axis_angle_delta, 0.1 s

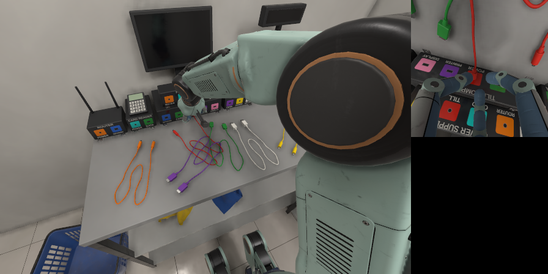R 603 51 73, 53 -12 -84, 30 95 6, 24, tips 0 -20 147, 17 10 147, -17 10 146. Base. Head -21 47. Camera 90 182 490, 64 -24 -73, -35 -94 0

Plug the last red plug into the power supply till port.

position: -0.7 1.5 1.1; rotation: 0.39 0.46 -0.80 15.0; gripper: 2.4; thumb: 0.0 0.0 0.0; index: 0.0 0.0 -0.1; middle: 0.1 0.0 0.0
base: 0.0 0.0 0.0
